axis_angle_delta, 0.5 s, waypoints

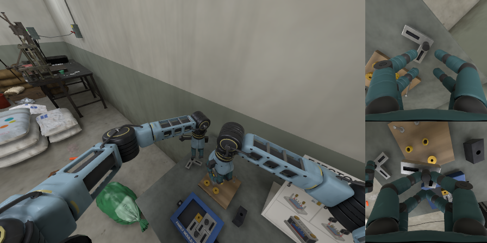R 413 -42 151, 1 2 -100, -77 -64 -3, 8, tips 19 -12 130, 19 12 130, -19 4 130, -19 -5 130. L 550 58 82, 0 1 -100, 97 24 0, 27, tips 19 21 131, 19 -22 131, -19 -21 131, -19 21 131. Base. Camera 138 22 623, 75 20 -62, 26 -97 0

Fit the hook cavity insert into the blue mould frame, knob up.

right position: -9.7 6.7 -1.0; rotation: 0.02 0.03 -1.00 37.7; gripper: 0.0; thumb: 0.0 2.9 -1.8; index: 0.0 -4.3 -3.6; middle: 0.0 -3.9 -3.6; ring: 0.0 3.9 -3.6
left position: 0.0 0.0 0.0; rotation: 0.08 -0.57 -0.82 0.2; gripper: 2.7; thumb: 0.0 0.0 0.0; index: 0.0 0.0 0.0; middle: 0.0 0.0 0.0; ring: 0.0 0.0 0.0
base: 0.0 0.0 0.0
